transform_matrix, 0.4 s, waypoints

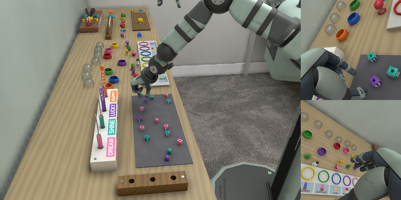R 546 -266 330, 0 0 -100, 97 -26 0, 81, tips 13 -10 103, 18 89 104, 3 90 105, -11 90 102. L 592 74 48, -5 -13 -99, -94 35 0, 15, tips 12 -20 104, 13 -59 106, 5 -36 62, -8 -34 56. Base. Camera 361 940 600, 19 -82 -54, -98 -22 -1
right matrix: 0.258 0.966 0.000 0.546 0.966 -0.258 0.000 -0.266 -0.001 0.000 -1.000 0.330; gripper: 0.081; thumb: 0.013 -0.010 0.103; index: 0.018 0.089 0.104; middle: 0.003 0.090 0.105; ring: -0.011 0.090 0.102
left matrix: -0.349 -0.936 -0.049 0.592 -0.927 0.352 -0.129 0.074 0.138 0.001 -0.990 0.048; gripper: 0.015; thumb: 0.012 -0.020 0.104; index: 0.013 -0.059 0.106; middle: 0.005 -0.036 0.062; ring: -0.008 -0.034 0.056
base: 0.000 0.000 0.000

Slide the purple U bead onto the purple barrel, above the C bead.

right matrix: 0.258 0.966 0.000 0.546 0.966 -0.258 -0.002 -0.266 -0.002 0.000 -1.000 0.330
left matrix: -0.371 -0.927 -0.057 0.585 -0.918 0.375 -0.130 0.060 0.142 0.004 -0.990 0.013; thumb: 0.013 -0.021 0.104
